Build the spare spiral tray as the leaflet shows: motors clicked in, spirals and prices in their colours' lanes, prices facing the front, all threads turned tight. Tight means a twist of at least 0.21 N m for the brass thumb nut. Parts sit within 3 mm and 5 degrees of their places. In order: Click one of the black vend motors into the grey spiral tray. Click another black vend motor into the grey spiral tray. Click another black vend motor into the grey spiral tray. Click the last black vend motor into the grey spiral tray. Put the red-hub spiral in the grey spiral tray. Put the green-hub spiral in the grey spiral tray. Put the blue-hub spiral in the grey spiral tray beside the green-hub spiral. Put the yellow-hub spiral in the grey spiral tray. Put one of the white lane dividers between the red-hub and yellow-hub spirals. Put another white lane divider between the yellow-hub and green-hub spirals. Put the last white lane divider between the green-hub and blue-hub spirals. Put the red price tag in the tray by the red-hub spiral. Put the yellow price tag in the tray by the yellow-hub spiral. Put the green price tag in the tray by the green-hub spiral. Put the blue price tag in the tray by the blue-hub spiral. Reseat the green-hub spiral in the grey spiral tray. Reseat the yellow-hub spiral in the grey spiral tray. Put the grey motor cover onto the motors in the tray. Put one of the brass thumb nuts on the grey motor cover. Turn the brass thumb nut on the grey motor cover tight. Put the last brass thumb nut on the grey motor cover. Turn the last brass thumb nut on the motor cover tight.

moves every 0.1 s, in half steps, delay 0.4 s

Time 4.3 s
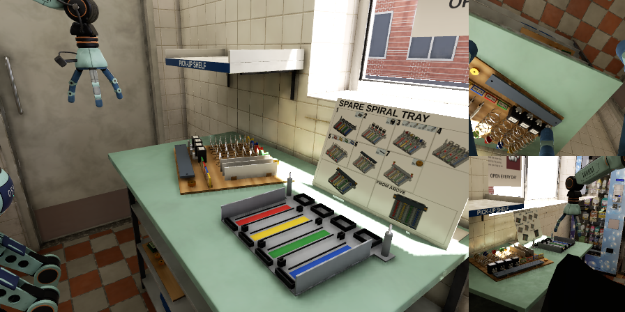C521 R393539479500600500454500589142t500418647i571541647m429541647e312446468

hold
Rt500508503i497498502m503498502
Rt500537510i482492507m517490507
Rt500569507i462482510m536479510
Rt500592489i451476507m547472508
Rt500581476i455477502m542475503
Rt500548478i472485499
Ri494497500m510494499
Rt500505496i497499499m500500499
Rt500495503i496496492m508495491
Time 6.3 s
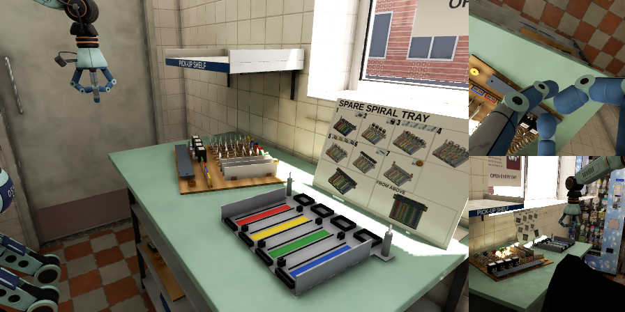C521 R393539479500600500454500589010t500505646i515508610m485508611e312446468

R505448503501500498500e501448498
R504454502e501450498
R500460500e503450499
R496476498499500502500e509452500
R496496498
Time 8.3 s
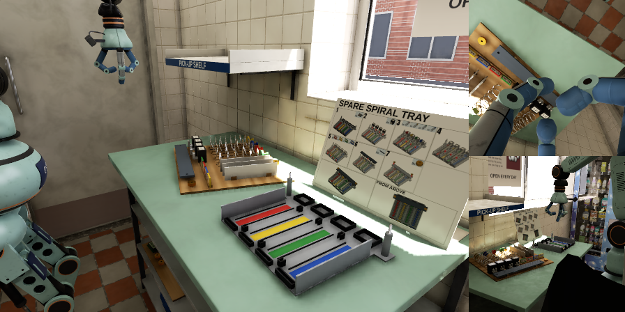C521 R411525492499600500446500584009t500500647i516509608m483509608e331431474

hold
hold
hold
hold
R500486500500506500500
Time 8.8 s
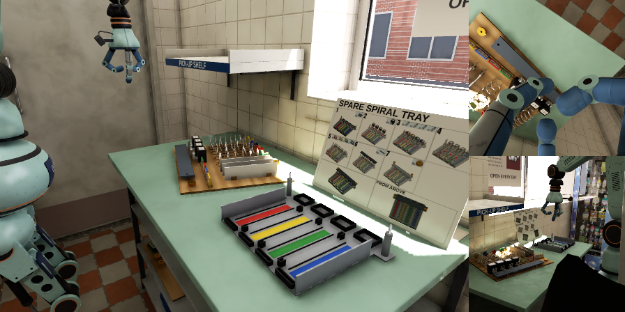C521 R413525495500600500445500583009t500500647i516509608m483509608e335431476

R504478500500512500500
R509484500500524500500
R513500500501536503500
R516514499501546503500
R518524500501552503500
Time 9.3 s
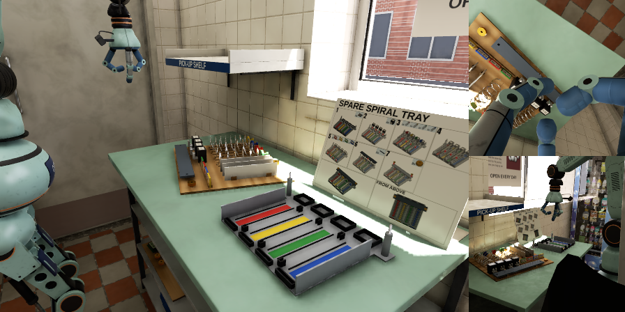C521 R414524495500600500446500584009t500500647i516509608m483509608e335431475

R521532499501558503500
R522536500498562504500
R522536500498564504500
R522536500499566502500
R523536498499566502500
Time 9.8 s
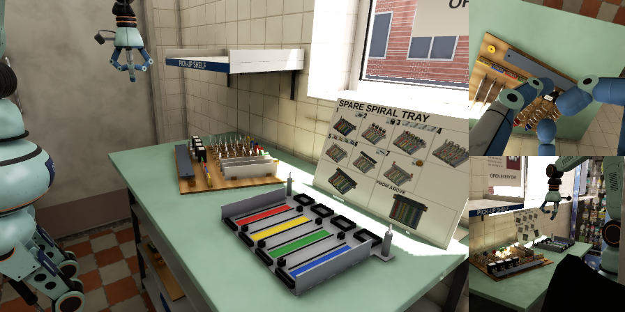C521 R417524495498600500474499596009t500500647i516509608m483509608e339431476

R523538498498568504500
R522538500498568504500
R522536500498566504500
R521536499498564504500
R522538500498566504500
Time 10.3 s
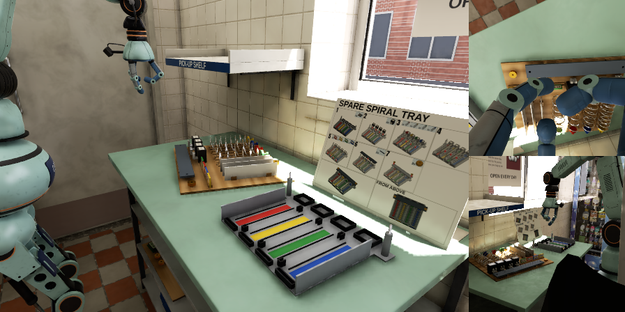C521 R423535495496600501538501593009t500500647i516509608m483509608e349434478

R523538498496566503500
R523536498496566505500
R522536500496566505500
R522538500496568505500
R522538500496568505500
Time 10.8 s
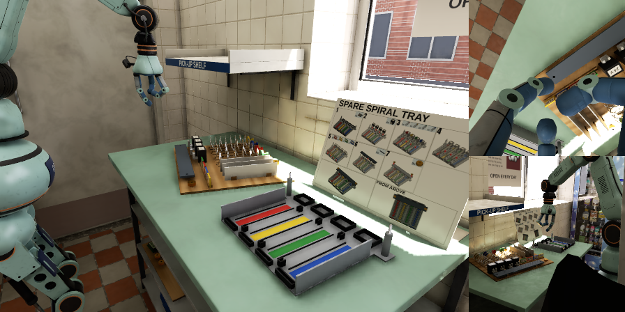C521 R429545495493600503585505553009t500500647i516509608m483509608e360439479

R523536498496566505500
R523536498496564505500
R522538500496566505500
R521536499494566504500
R521536499493566505500
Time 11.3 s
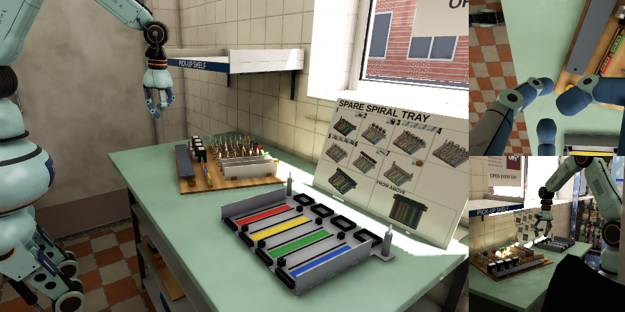C521 R435555495490599503599510492009t500500647i516509608m483509608e370445481

R522536500493564505500
R522538500493566505500
R523538498493566505500
R523538498493566505500
R522538500491566505500
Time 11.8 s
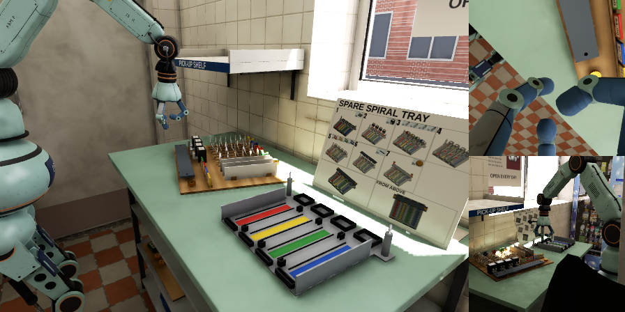C521 R441565495488599504576512436009t500500647i516509608m483509608e379452481

R522536500491566505500
R522536500491564505500
R523538498490566506500
R522538500490564506500
R522538500490566506500
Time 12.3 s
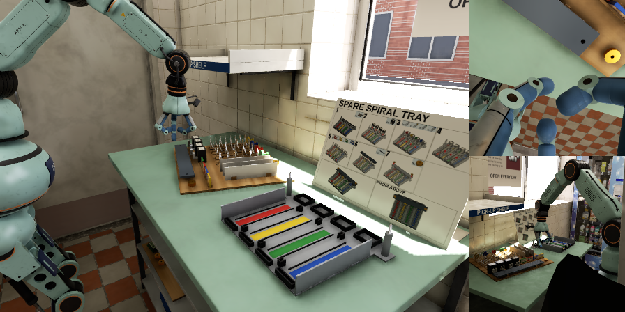C521 R447575494485599505524509403009t500500647i516509608m483509608e388461481

R521536499490564506500
R524536500490564506500
R536538513490564506500
R548536525490562506500
R556528540492544503500
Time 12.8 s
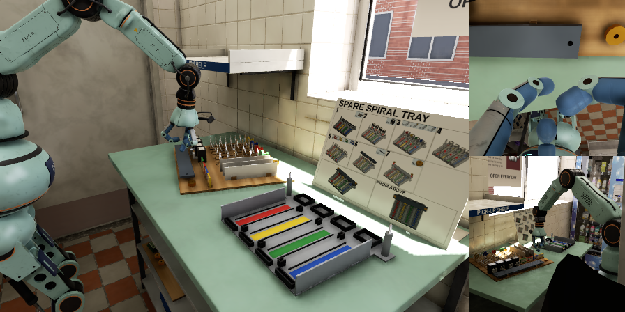C521 R454586494483598506463499407009t500500647i516509608m483509608e396471482

R559518548495524502500
R553514547
R544514539
R530518525501500498500
R515522514
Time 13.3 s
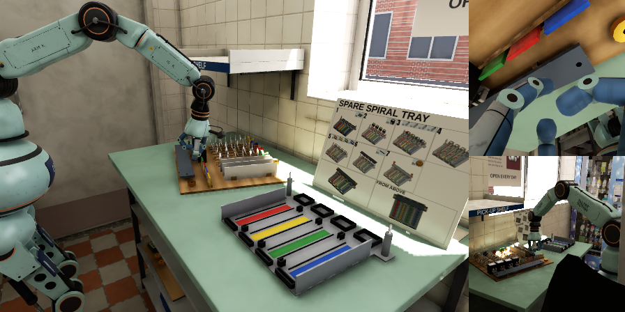C521 R464595499481598507421489440009t500500647i517509608m483509608e404486484

R505516507
hold
hold
hold
R501502498
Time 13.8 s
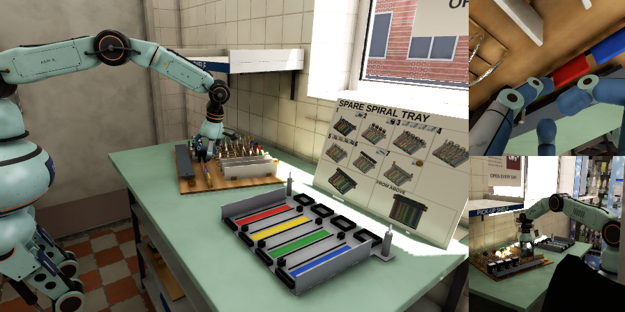C521 R474599508480598507419487443009t500500647i517509608m483509608e409502488

R501508498
R501512498
R503512499502502501500
R503510499
R503510499
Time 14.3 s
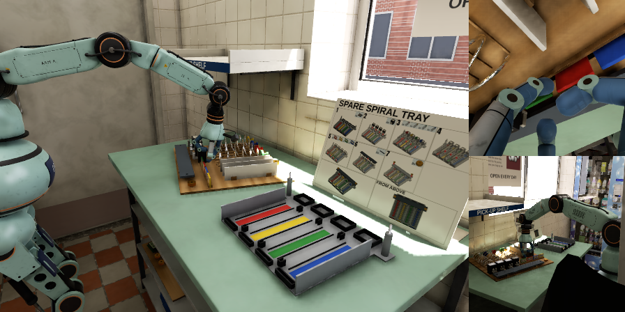C521 R474600508481598507419488443009t500500647i517509608m483509608e409503488

R500512500
R500512500
R500510500
R500510500
R500510500
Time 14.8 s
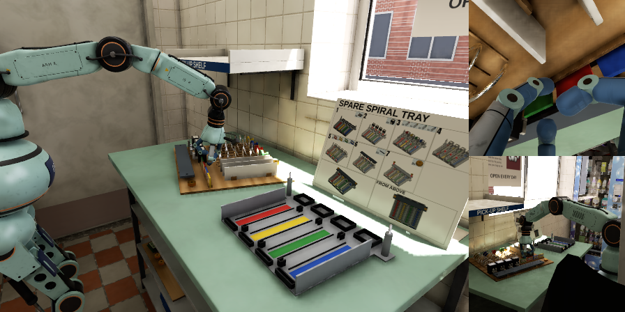C521 R475604508480598508418488444009t500500647i516509608m483509608e410506487

R500510500
R500510500
R500508500
R500506500
R500506500
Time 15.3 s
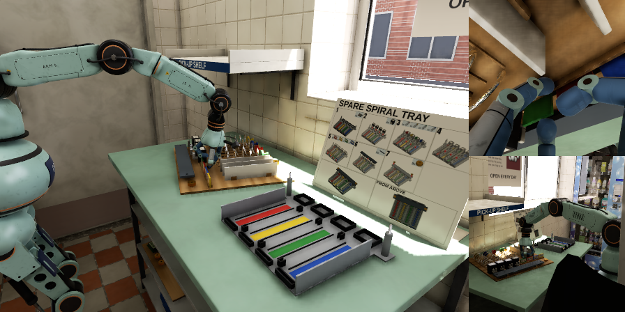C521 R475606508480598508418488444009t500500647i516509608m483509608e410508487

R500506500
R500500500
hold
Rt500499501
hold
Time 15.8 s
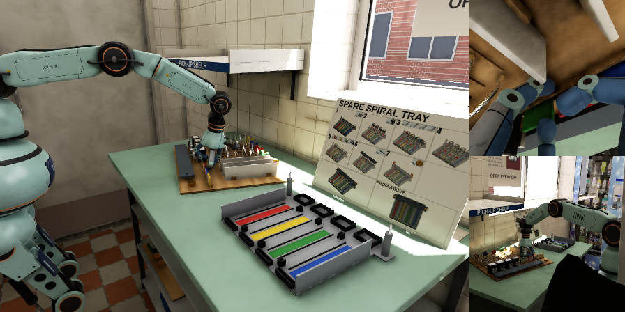C521 R475608508480598508418488444010t500501646i517509608m483509608e410509487

hold
Rt500499500
Rt500498500
R492502498
R484500497
R478502494
R477502493
R467504486
R457506479t500502500
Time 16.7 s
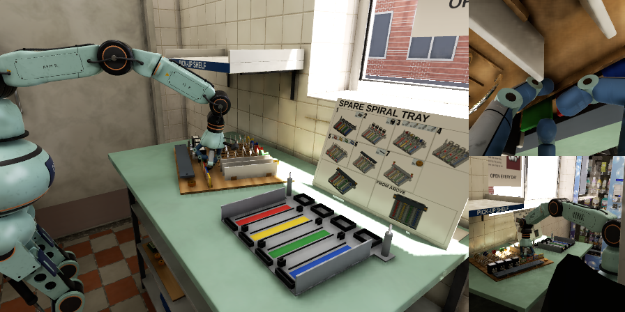C521 R474608508481598508418488444010t500499646i516509608m483509608e410509487

R446510470t500506498i500502500
R440512463t500510497i500503501
R438516459t500515495
R432522456t500525493
R429526455t500535490
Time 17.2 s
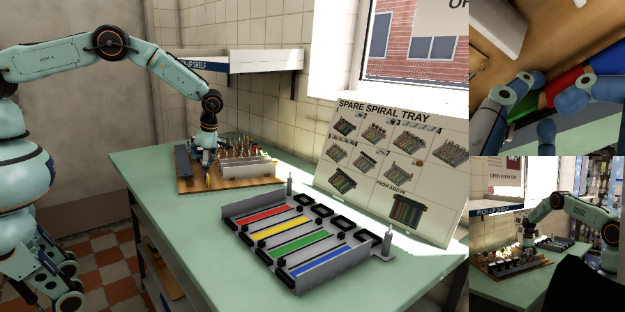C521 R469606505482598508418490444017t500487651i517507607m483509608e408498487

R427526454t500543488
R429526455t500549485
R432526456t500552482
R439526460t500556479
R446526465t500556477
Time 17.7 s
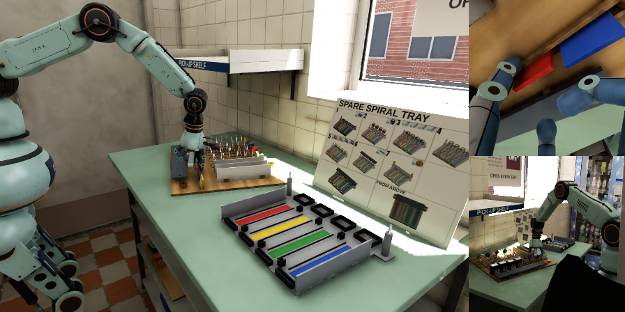C521 R458605497486598511417494444036t500460657i517510608m483509608e404485483

R457524475t500554475
Rt500548475
hold
Rt500534475i502498502
R480516495498498508500t500533474
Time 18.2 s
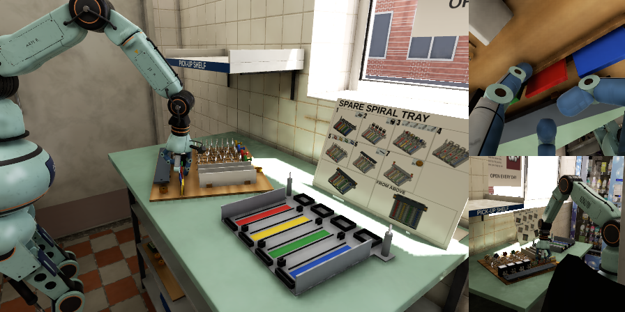C521 R449605490486598511418495444027t500473656i517510608m483509608e401477479

Rt500531474i502498503
Ri502498503
Rt500517483i500500501
R506498501t500500501
R518496504t500497504
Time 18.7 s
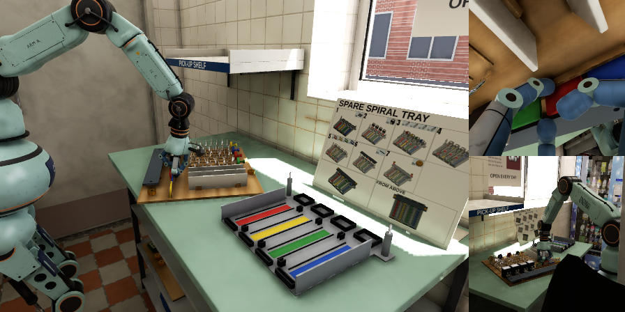C521 R446607489482598507418489444013t500506643i516510607m483509608e401479479

R520486505t500491509
R514478502t500487512
R506464501t500486511
R502448501t500487509
R500436500t500490506
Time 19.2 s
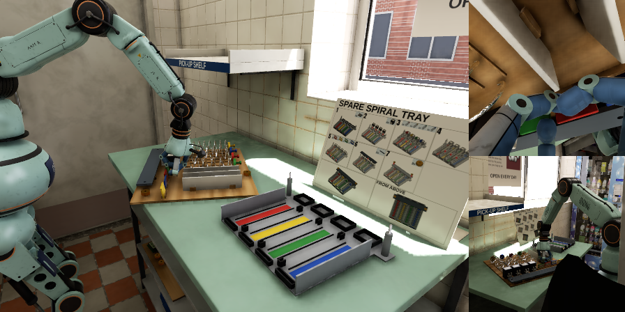C521 R448607489481598508418488444023t500520632i517509609m483509608e402481479

R498436499
R500446500
R500462500
R500480500
hold
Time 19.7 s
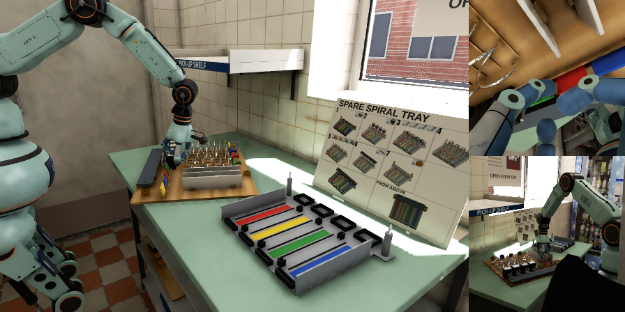C521 R449594489481598508418488444010t500502646i517509609m483509608e399474479

hold
hold
Rt500498501i500500502m500500502
Rt500481506i506503517m495503517
Rt500452508i524514535m476514535
Rt500436503i545526536m455526536
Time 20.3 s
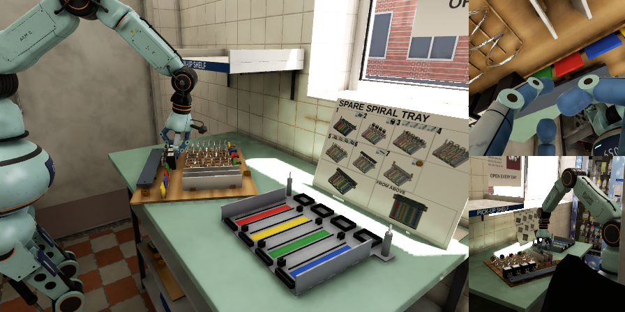C521 R449587489480598508418488444009t500500647i517509609m483509608e395469479

Rt500441496i548528521m452528522
Rt500459491
Ri516509498m484509498
hold
hold
R497490505499500497500t500509500i491495500m508496500
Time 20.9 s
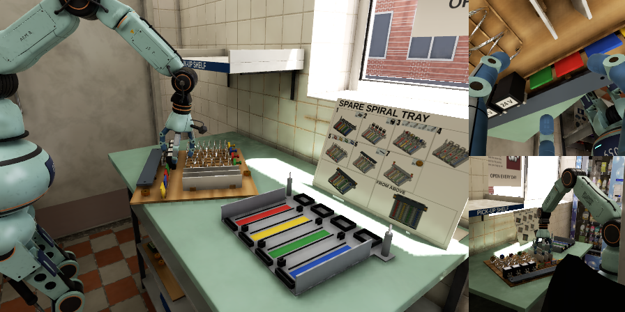C521 R449587489480598508418488444109t500439653i555532648m445532648e395469479

R494482513t500515500i489494500m511494500
R486484529498498495500t500513500i490495500m510494500
R480494541495496491500t500508499i491495499m509495499
R476500551495496487500t500505500i490495500m510494500
R473506556495496487500t500504500i490494500m510494500
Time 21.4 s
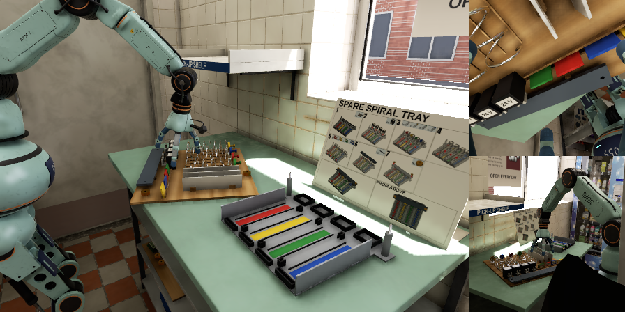C521 R449586489481598507418489444142t500420647i569540647m431540647e395468479

R472510558495496487500t500505500i489494500m511494500
R474512559495496487500t500507500i490494500m510494500
R476514551496498489500t500508500i490494500m510494500
R479518543497498492500t500509500i490494500m511494500
R486522529498498495500t500508500i490494500m510494500
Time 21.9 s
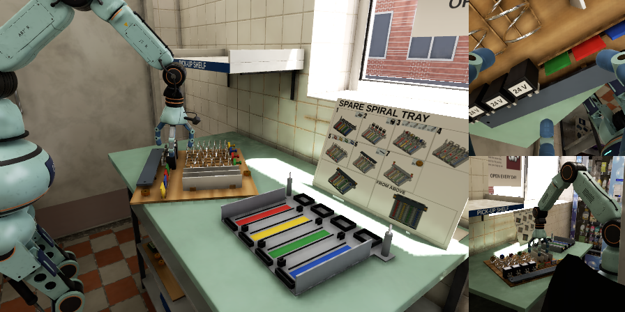C521 R444585500490599504419494442108t500436647i553530647m448530647e389462486

R493522514t500509500i490494500m510494500
R498514504t500508500i491495500m509495500
R500504500501500498500t500511500i496497500m505498500
R500500500t500512500i496498500m504498500
Rt500512500
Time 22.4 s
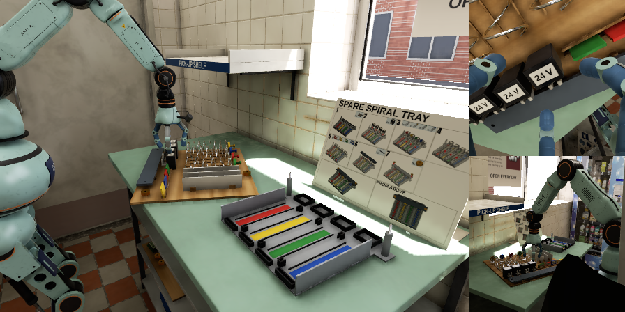C521 R438588512499600500420499440081t500446647i539523647m461522647e385461494

Rt500511497i483490494m517490494
Rt500504500i499500500m500499500
hold
hold
R500506500i504502501m496503501
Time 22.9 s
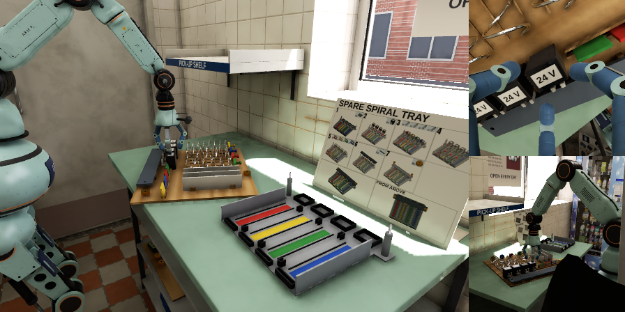C521 R438591513500600500420500439056t500461647i530517647m471517647e385461494

R500510500
R500512500499500502500
R500512500
R500512500
R500510500
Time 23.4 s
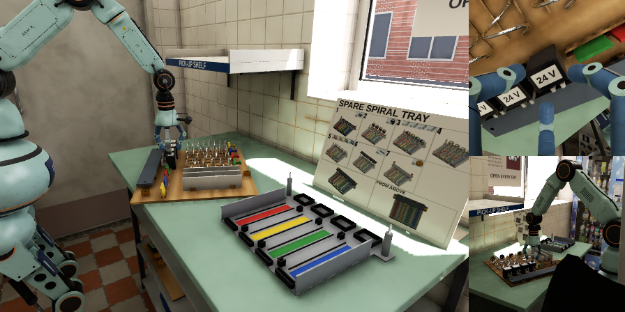C521 R438591513500600500420500439049t500467647i528516647m472516646e385462494

R500510500
R500512500
R500512500
R500512500
R500510500
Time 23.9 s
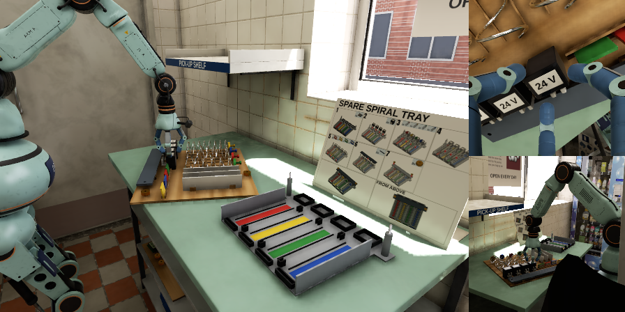C521 R438594513499600500420499439050t500467647i528516647m471517647e387464495

R500508500
hold
hold
hold
Rt500512500i490494500m510494500
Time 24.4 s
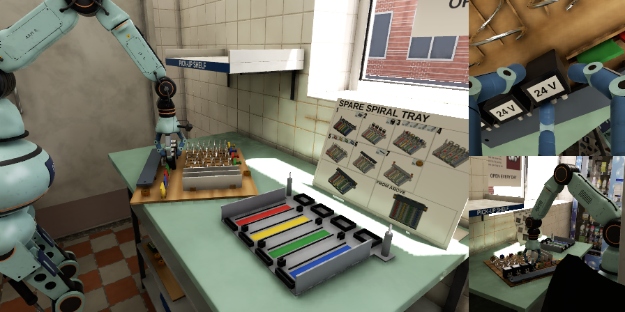C521 R438597513499600500420499439050t500467647i528516647m471517647e388466495

hold
Rt500509500i493496500m508496500
Rt500506497i491495496m509495496
Rt500517491i478487487m521487487
Rt500526485i468481477m532481477
R500492500m530481479
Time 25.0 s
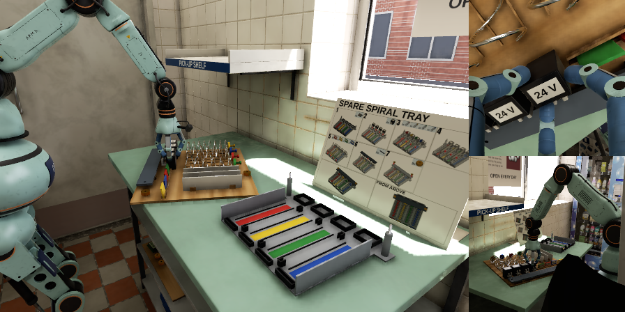C521 R438598513500600500420500439038t500474647i524514647m476514647e389466495

R500478500i470483480
R494460495i471484481
R485446490
R481434489
R488420492
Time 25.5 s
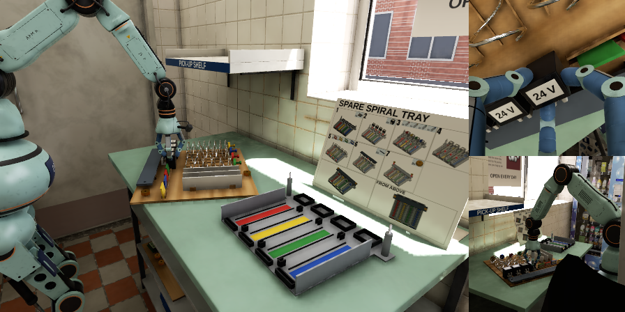C521 R438597513499600500420499439033t500475646i521512645m479513646e388465495

R498420499
R511430505
R515450510
R515472510
R510488507
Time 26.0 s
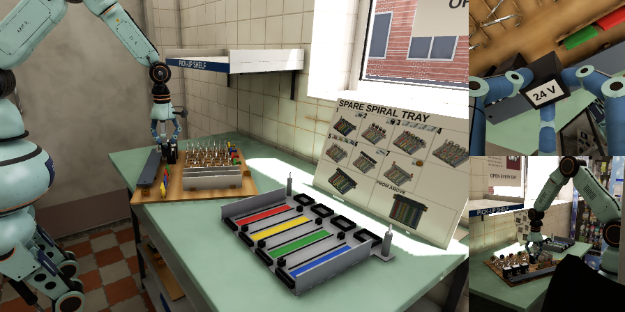C521 R435582511500600500420500439033t500475646i521512645m479513646e380455492

hold
Rm528480480
hold
hold
hold
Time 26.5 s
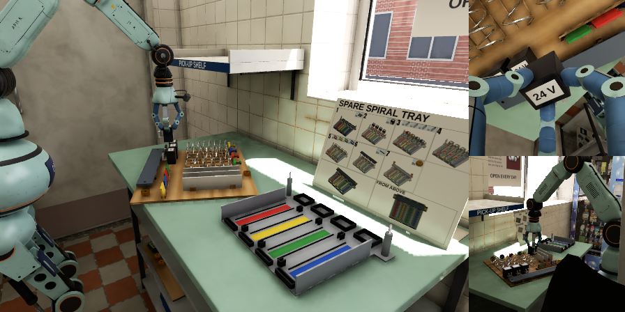C521 R438570513499600500420499440033t500475646i521512645m479513646e376451491

B501497500
B501494500
B502492500
B502489500
B503486500
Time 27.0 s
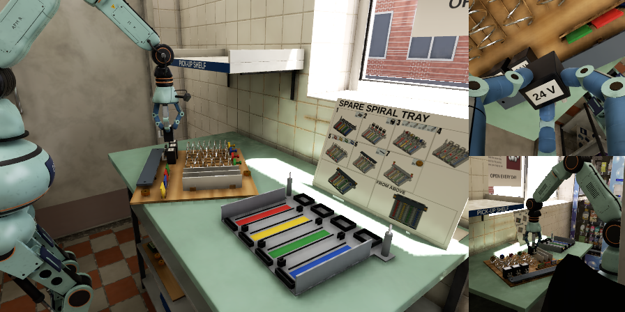C521 R438570513500600500420499440033t500475646i521512645m478513646e376451491

B503483500
B504481500
B504478501
B505476501
B506474500
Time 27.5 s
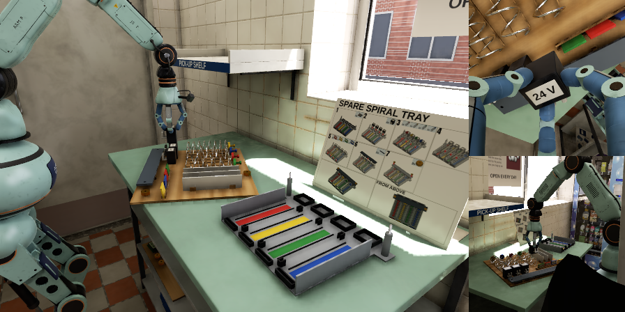C521 R442570509500600500420500440033t500475646i521512645m478513646e379451487

B506472500
B506470500
Ri472483482m528479480 B506467501
B507466501
B507465500
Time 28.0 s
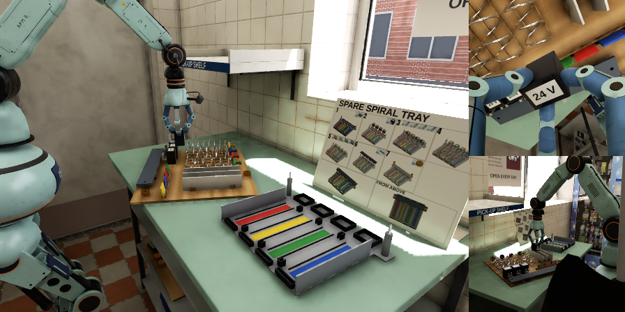C521 R450570501500600500420500439033t500475646i521512645m478513646e388451478

B507464500
B508463500
B508462501
B508461501
B508460500
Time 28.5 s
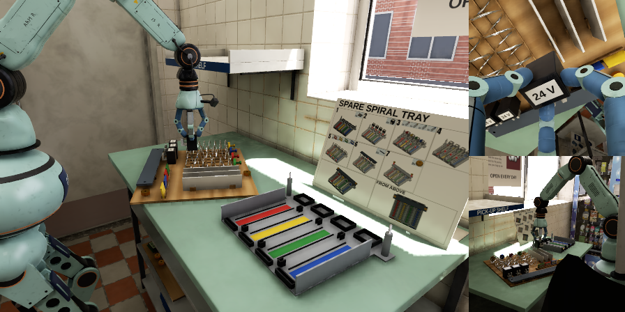C521 R463570488500600500421500439033t500475646i521512645m478512646e401451466

B508459500
B508460500
B508461501
B508461501
B508461501
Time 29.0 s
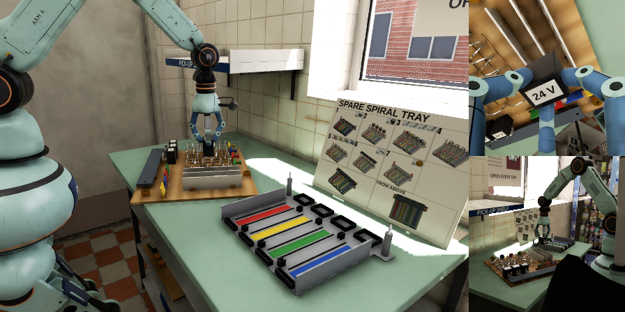C521 R479570472500600500421500439033t500475646i521512645m478512646e416451451

B508462500
B508463500
B507464500
B507465500
B507467501
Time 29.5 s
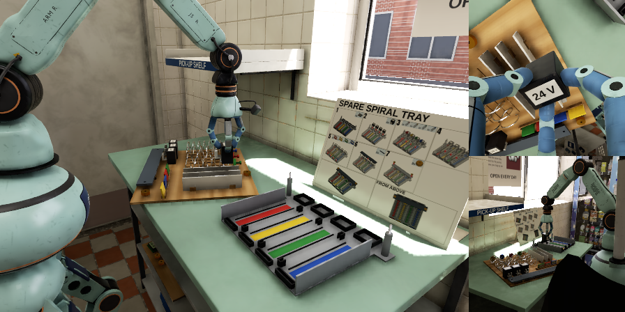C521 R495570457499600500421500439033t500475646i521512645m478512646e431451435

B506468501
B506471500
B506473500
B505475500
Ri473483482m528478479 B504477500
